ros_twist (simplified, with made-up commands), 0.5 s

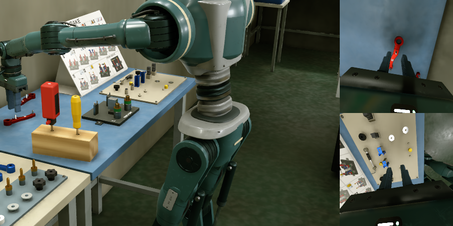R 428 -318 146, 0 1 -100, -98 -18 0, 24. L 617 265 48, 0 1 -100, 99 -13 0, 28. Base. Camera -678 1374 734, 47 -79 -39, -85 -53 4

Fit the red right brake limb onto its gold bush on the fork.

right_twist: {linear: {x: 0.000, y: 0.000, z: 0.000}, angular: {x: 0.00, y: 0.00, z: 0.00}}
right_gripper: {position: 0.024}
left_twist: {linear: {x: -0.002, y: -0.002, z: -0.047}, angular: {x: 0.00, y: 0.00, z: -0.02}}
left_gripper: {position: 0.028}
cmd_vel: {linear: {x: 0.000, y: 0.000}, angular: {z: 0.000}}
